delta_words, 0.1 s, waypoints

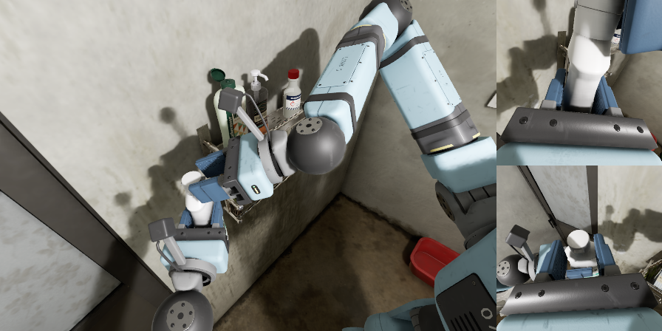R -88 255 239, -94 34 2, 2 0 100, 43. L -107 343 240, 2 0 100, 100 0 -2, 39. Camera 1867, -5 69 72, 100 8 0

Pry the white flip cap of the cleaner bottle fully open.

R right 21 down 7 tipaway 0 close 40 L right 1 up 1 tipaway 0 close 10
